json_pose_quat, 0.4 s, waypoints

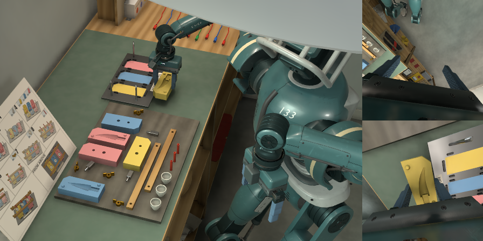R 202 -549 60, 0 0 -100, 74 -67 0, 56. L 323 263 345, 0 0 -100, 0 100 0, 110. Base. Camera 879 947 1336, -34 -67 -66, -91 42 4
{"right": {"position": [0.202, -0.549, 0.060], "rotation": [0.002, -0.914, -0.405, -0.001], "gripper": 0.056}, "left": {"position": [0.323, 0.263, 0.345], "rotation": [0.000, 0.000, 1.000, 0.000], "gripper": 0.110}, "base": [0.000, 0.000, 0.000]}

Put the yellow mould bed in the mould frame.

{"right": {"position": [0.233, -0.600, 0.061], "rotation": [0.000, -0.999, -0.040, 0.000], "gripper": 0.046}}
